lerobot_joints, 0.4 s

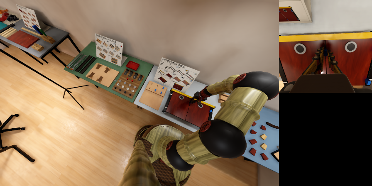R joints 15 29 40 87 0 24 -15, 556 -140 114, 0 0 -100, 0 -100 0, 13. Torso joints 425. Base. Camera 33 216 1053, 36 18 -92, 44 -90 0
{"j1.pos": 15.1, "j2.pos": 28.6, "j3.pos": 40.2, "j4.pos": 86.9, "j5.pos": 0.2, "j6.pos": 23.8, "j7.pos": -15.3, "grip.pos": 10, "t1.pos": 425.3, "forward.pos": 0.0, "left.pos": 0.0, "turn_left.pos": 0.0}

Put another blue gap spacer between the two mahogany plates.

{"j1.pos": 15.1, "j2.pos": 30.0, "j3.pos": 40.5, "j4.pos": 86.1, "j5.pos": 0.2, "j6.pos": 23.0, "j7.pos": -15.3, "grip.pos": 0, "t1.pos": 425.3, "forward.pos": -0.1, "left.pos": 0.2, "turn_left.pos": 0.0}
